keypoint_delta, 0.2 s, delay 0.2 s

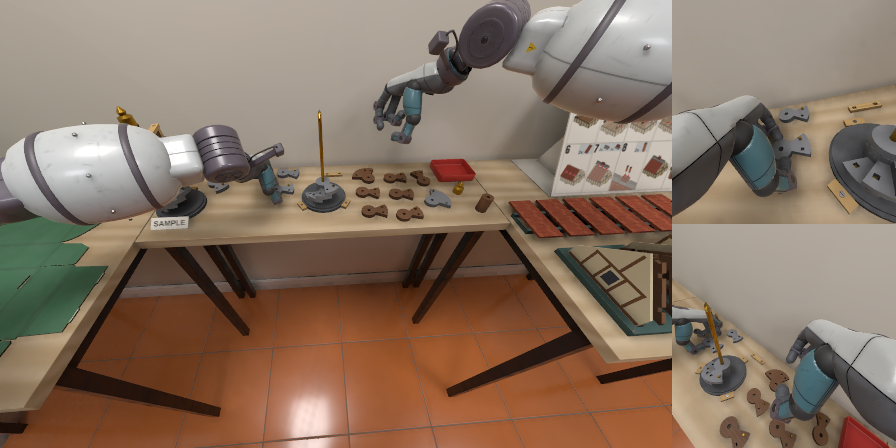R 124 268 543, -27 96 -12, -40 0 92, 27, tips 24 25 133, 25 91 135, 9 54 93. L -172 434 528, 26 96 11, 32 2 -95, 17, tips 25 -31 132, 26 -84 135, 9 -54 89. Base. Camera 433, 0 73 68, 100 0 0

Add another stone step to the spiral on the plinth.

R500500500502500496498500505t500500500i500501500m500500500 L505464497494499512505500484t500498500i501504499m500500494
